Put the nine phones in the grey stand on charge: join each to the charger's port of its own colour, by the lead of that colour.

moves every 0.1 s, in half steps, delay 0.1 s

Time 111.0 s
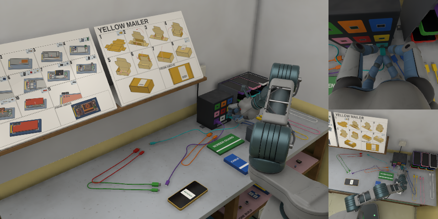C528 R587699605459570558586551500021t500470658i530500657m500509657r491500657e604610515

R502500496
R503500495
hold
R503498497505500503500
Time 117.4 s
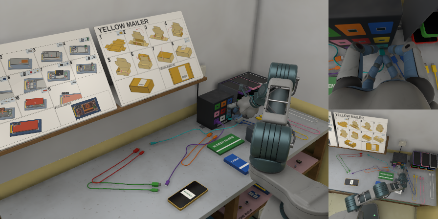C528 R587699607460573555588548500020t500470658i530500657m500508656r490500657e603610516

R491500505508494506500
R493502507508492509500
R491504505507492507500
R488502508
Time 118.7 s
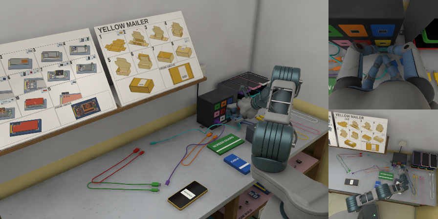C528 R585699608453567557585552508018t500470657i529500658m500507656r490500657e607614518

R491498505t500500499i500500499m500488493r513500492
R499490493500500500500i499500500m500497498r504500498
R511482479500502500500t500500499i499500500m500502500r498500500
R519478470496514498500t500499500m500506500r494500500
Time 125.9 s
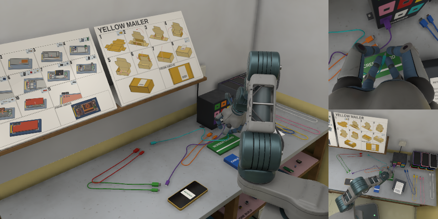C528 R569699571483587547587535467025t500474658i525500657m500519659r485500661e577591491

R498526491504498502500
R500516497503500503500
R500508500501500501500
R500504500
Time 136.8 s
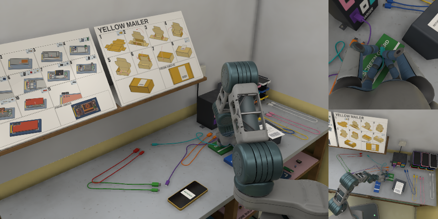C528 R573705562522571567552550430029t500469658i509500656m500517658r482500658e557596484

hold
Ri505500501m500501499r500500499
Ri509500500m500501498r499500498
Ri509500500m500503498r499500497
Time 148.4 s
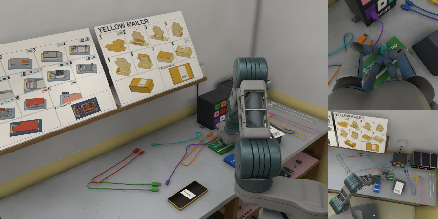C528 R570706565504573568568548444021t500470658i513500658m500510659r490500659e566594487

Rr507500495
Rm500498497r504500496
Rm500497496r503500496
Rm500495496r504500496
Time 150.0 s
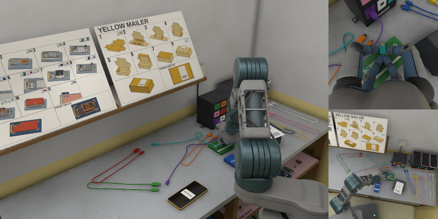C528 R570706565504573568568548444022t500470658i529500658m500511658r491500658e566594487

hold
Rm500483490r517500490
Rm500482489r518500489
hold
hold
hold
hold
hold
hold
hold
Rm500484490r516500490
Rm500483490
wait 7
Rm500499497r501500497
Rm500506499r495500499
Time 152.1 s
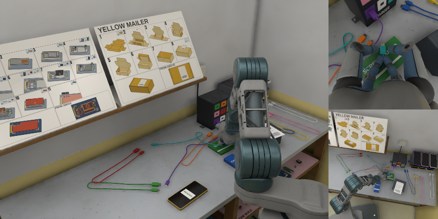C528 R570706565504573568568548444022t500470658i531500658m500511658r491500658e566594487

Rm500509500r491500500
Rm500510501r490500501
Rm500513503r493500502
Rm500512505r495500504
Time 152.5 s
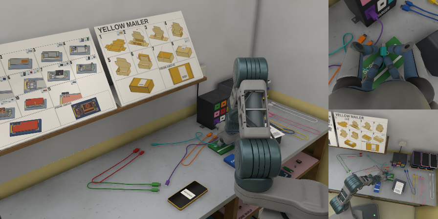C528 R570706565504573568568548444027t500470658i531500658m500515656r485500656e566594487

R499504499m500506505r502500503
Rm500498503r507500501
Rm500494501r508500500
Rm500494501
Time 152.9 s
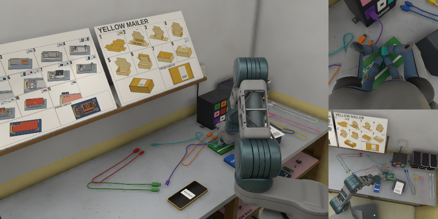C528 R570706565504573568568548444025t500470658i531500658m500514658r488500658e566594487

Rm500498502r501500499
Rm500500502r497500499
Rm500504501r491500500
Rm500508500r491500500
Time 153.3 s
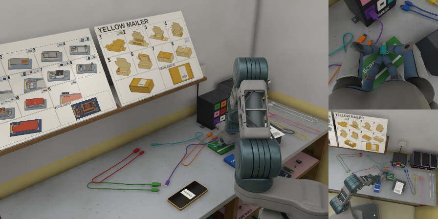C528 R570706565504573568568548444022t500470658i531500658m500511659r488500658e566594487

R498504504501498501500m500509500r491500500
R498506504503496500500m500509500
R500506506503496500500m500510501r493500503
R499506511m500511503r497500504
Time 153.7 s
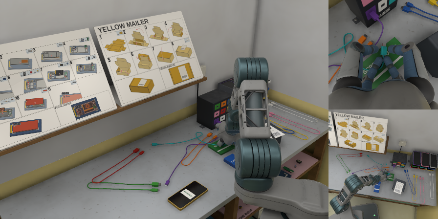C528 R570706566503572569569549446025t500470658i531500658m500514656r484500655e567594488

R501508513m500511505r504500502
R499512511m500505504r509500500
R499512508
Rm500499503r498500501
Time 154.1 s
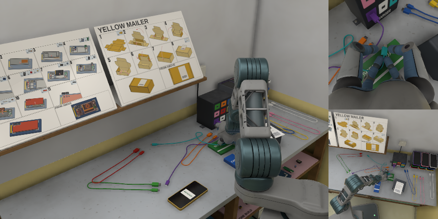C528 R570706567502572569569549447025t500470658i531500658m500514656r489500657e567595489

Rm500497502r495500501
Rm500496502r493500501
Rm500499502r491500501
Rm500503503r490500501
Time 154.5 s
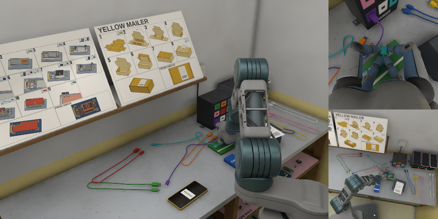C528 R570706568503572569569549447022t500470658i531500658m500511658r488500657e567595489

Rm500508503r489500502
hold
Rm500489493r512500497
hold
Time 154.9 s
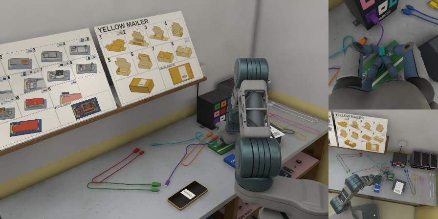C528 R570706568502572570569549447022t500470658i531500658m500511658r485500655e567595489

Rm500489493r511500498
Rm500491494r507500499
Rr504500499
Rm501492495
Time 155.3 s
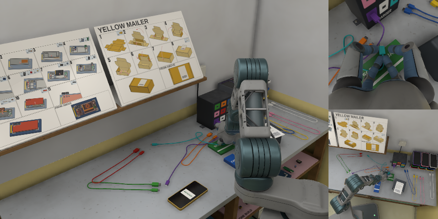C528 R569706568502572569569549447020t500470658i531500658m500509656r490500656e567596489

Rm501492495r502500500
Rm501492495
Rm502492495
Rm502492495r501500501
Rm503492495
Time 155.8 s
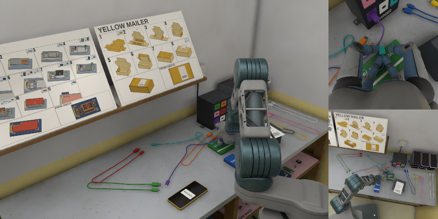C528 R569706568502572569569549447020t500470658i531500658m500509656r490500656e567595489

Rm503492495r500500501
Rm503493495
R503504497m504493495r499500501
R502498490m504493495
R504496480m504493495r499500501
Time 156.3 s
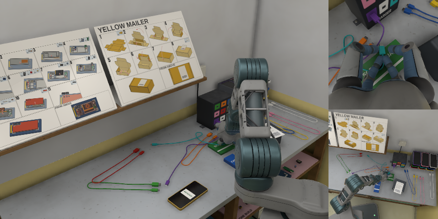C528 R570706568502572569569550447021t500470658i531500658m500509656r489500656e567595489

R503496470m505492495
R505498469m505491495r500501501
R503504473m505491495r501501501
R501506483m505492495r502501501
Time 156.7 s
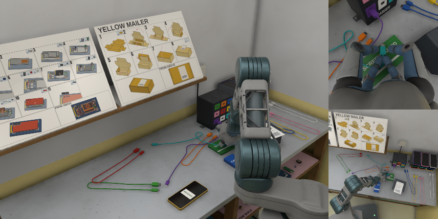C528 R570706562502572569569549446022t500470658i531500658m500511656r488500657e568593486

Rm506492495r502501501
Rm506492495r501502501
R501506499m506492495r501502501
Rm506492495r500503501
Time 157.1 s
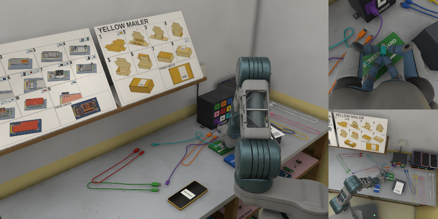C528 R571706560502572570569549447022t500470658i531500658m500511656r489500658e568593485

Rm507492495r500503501
Rm507492495r499503501
Rt500511500i488500500m500502501r501500500
R501504499t500506498i491500497m500494497r509500496
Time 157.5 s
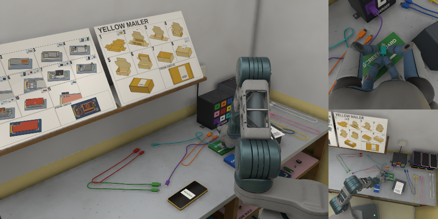C528 R571706560502572570569550447022t500470658i530500658m500511657r489500658e568593485

Rt500505498i491500497m500492497r510500496
Rt500503498i493500496m500489496r513500495
Ri495500498r513500495
Ri497500499
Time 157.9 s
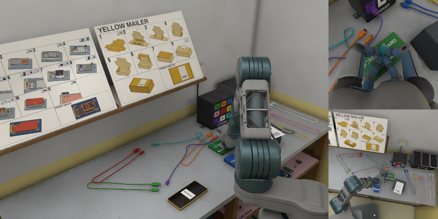C528 R571706560502572570569550447014t500478656i519500655m500511658r490500659e568593485

R500504500
R500502500
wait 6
R501500501
hold
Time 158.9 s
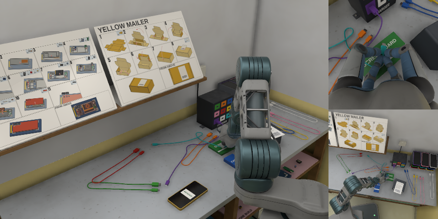C528 R570706560502572569569549447012t500479655i517500654m500511658r490500659e568593485

R501498501
R500496500
hold
hold
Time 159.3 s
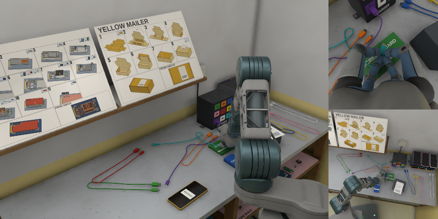C528 R571705560502572569569549446012t500479655i517500654m500511658r490500659e568592485

hold
hold
Rr512500494
Rt500499500i502500501m500498497r504500496
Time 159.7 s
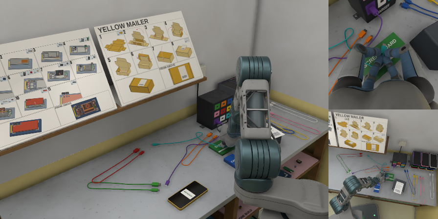C528 R571705560502572569569549446012t500479655i517500654m500511658r490500659e568592485

Rt500496502i506500503m500509499r492500498
Rt500495502i508500503m500514499r485500498
Rm500514500r484500499
Rr489500500
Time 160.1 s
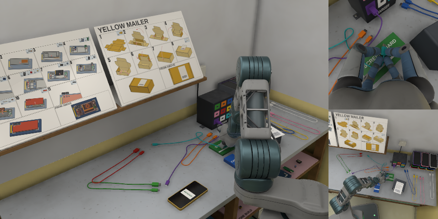C528 R571705560502572569569549446022t500476657i522500656m500517657r484500658e568592485

Rm500508501r492500501
Rm500507501
Rm500507501r494500501
Rm500507502r494500502
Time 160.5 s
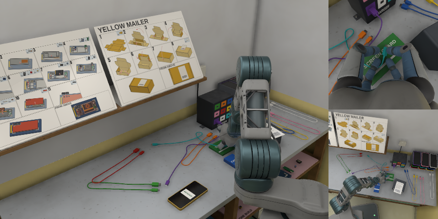C528 R571705560502572569569549447030t500475657i525500657m500523656r476500656e568592484

Rr494500502
hold
R500502497m500507503r494500503
R501498499
R500496500497498500500r494500503
R500494500489492499500r495500502
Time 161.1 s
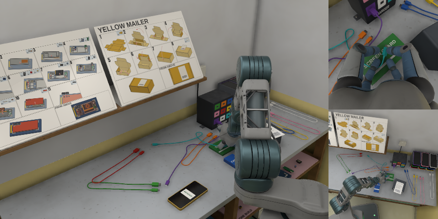C528 R571704560502572569569549447033t500475657i525500657m500526657r474500657e568592484

R500494503482488500500m500504502
R502492506476484500500m500501501
R501490507475482498500m500497499r502500499
R502488506477484499500m500495498r504500498
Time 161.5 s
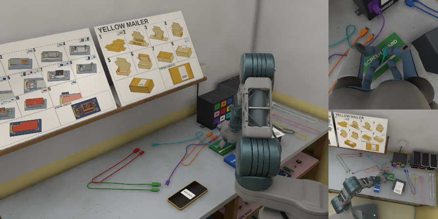C528 R571703560497580560573543447037t500474657i525500657m500531659r470500659e570589484

R501492504483488499500
R500494503489492499500r503500499
R499498501494496500500
Rm500499500
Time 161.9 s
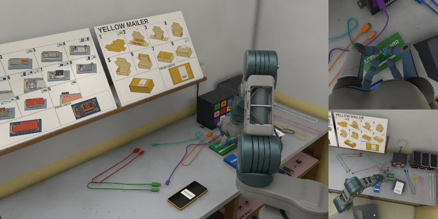C528 R571701561493587549578535449033t500474657i525500657m500527657r473500657e572588485

hold
hold
Rt500495500i491500501m500492500r508500500
hold
Ri491500500
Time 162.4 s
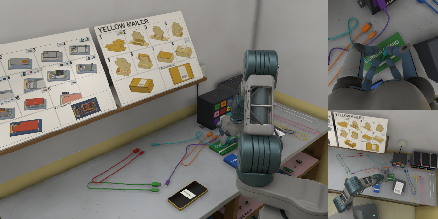C528 R571701561493587548579535449032t500472657i522500658m500523658r477500657e573588485

Ri491500499
hold
Ri496500500
hold
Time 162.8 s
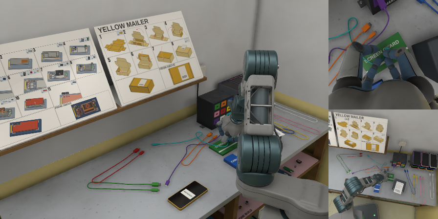C528 R571701561493587548579535449030t500470657i512500657m500518657r482500657e573588485

hold
hold
R503502500499508499500
R503504500497518500500
R500504500497524500500
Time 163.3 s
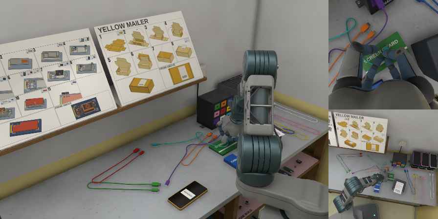C528 R571702561495588548577534445029t500470657i512500658m500518657r482500657e572588485

R501506501497524500500
R501510501499516499500
R499514501499508499500
R494508502
